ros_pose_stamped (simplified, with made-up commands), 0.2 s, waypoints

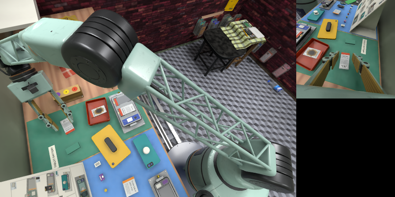R 567 654 65, -60 -10 -79, -16 99 0, 60. Camera 221 424 750, 38 -27 -89, -44 -89 8
pose: {position: {x: 0.5671, y: 0.6538, z: 0.0646}, orientation: {x: 0.075, y: -0.943, z: 0.025, w: 0.323}}
gripper: {position: 0.0599}

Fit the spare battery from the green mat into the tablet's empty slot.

pose: {position: {x: 0.5671, y: 0.6537, z: 0.0405}, orientation: {x: 0.071, y: -0.943, z: 0.023, w: 0.324}}
